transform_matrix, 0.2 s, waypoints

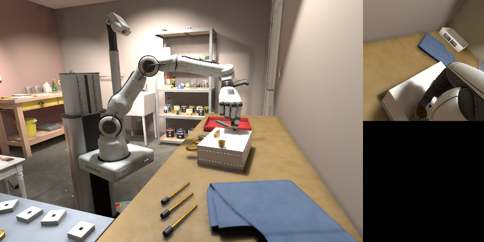R 608 320 114, 1 0 -100, 53 -85 0, 10, tips 23 44 176, 22 86 178, 9 64 89, -15 60 80, -31 59 72. Base. Camera 931 -649 385, -54 81 -24, 84 55 -2
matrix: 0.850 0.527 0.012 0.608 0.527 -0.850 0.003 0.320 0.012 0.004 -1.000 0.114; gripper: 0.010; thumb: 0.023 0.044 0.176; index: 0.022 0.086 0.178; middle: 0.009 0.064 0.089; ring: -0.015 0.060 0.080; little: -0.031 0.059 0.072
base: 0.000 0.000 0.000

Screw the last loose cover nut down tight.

matrix: 0.938 0.347 0.004 0.606 0.347 -0.938 -0.005 0.322 0.002 0.006 -1.000 0.114; gripper: 0.000; thumb: 0.025 0.064 0.170; index: 0.026 0.064 0.170; middle: 0.009 0.063 0.090; ring: -0.015 0.061 0.079; little: -0.030 0.059 0.073
